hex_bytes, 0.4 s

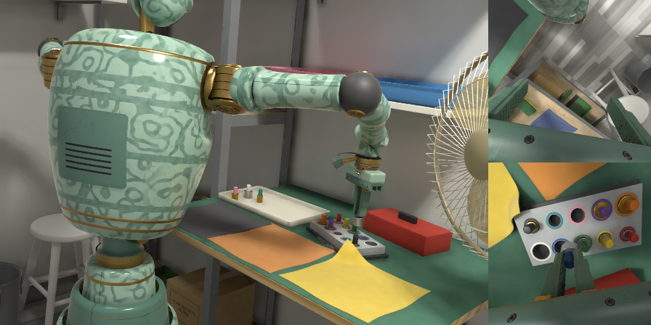R 348 414 1339, -2 100 1, -38 -2 93, 13. L -323 286 1632, 0 100 0, -95 0 33, 110. Base. Camera 519, 2 22 97, 100 -8 0

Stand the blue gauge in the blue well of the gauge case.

7BB7609697F880981EFFF800800800800800800000800800800
